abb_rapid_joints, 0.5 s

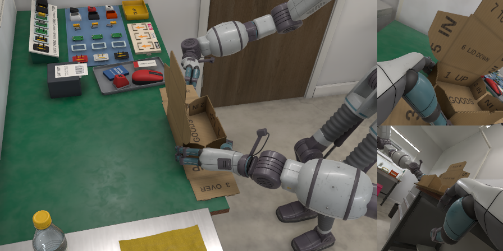R joints 22 40 -9 78 134 -71 -105, 580 -305 737, 27 73 -63, 23 59 78, 55, tips 22 20 153, 30 95 154, 6 95 154. L joints 40 50 -46 106 66 -16 52, 654 91 835, 4 -88 -48, -100 -4 -1, 119, tips 22 21 147, 30 -140 146, 7 -138 150. Torso joints 491. Base. Camera 980 914 1731, -23 -70 -68, -96 26 6
T_ROB_R: MoveAbsJ [22.2,39.6,-9.5,77.5,133.9,-70.6,-104.6], vmax, fine, tool0;
T_ROB_R: g_MoveTo 54.5;
T_ROB_R: Set_thumb [21.6,20.4,153.1];
T_ROB_R: Set_index [30.4,95.3,154.5];
T_ROB_R: Set_middle [5.8,95.4,154.0];
T_ROB_L: MoveAbsJ [40.2,49.7,-45.9,106.1,65.8,-16.1,51.7], vmax, fine, tool0;
T_ROB_L: g_MoveTo 119.0;
T_ROB_L: Set_thumb [22.1,21.2,146.8];
T_ROB_L: Set_index [29.9,-139.8,146.0];
T_ROB_L: Set_middle [6.7,-138.4,150.4];
Set_torso [491.4];
Set_base [0.0,0.0,0.0];

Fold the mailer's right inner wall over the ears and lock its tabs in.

T_ROB_R: MoveAbsJ [21.5,41.2,-10.5,86.3,131.6,-65.0,-98.1], vmax, fine, tool0;
T_ROB_R: g_MoveTo 54.8;
T_ROB_R: Set_thumb [21.8,20.8,153.0];
T_ROB_R: Set_index [30.7,95.5,154.5];
T_ROB_R: Set_middle [5.8,96.2,153.8];
T_ROB_L: MoveAbsJ [40.4,49.6,-46.1,105.8,66.3,-16.5,51.8], vmax, fine, tool0;
T_ROB_L: Set_thumb [21.2,10.1,149.8];
T_ROB_L: Set_index [29.8,-134.5,148.1];
T_ROB_L: Set_middle [5.2,-124.9,152.9];
Set_base [0.1,0.0,0.0];
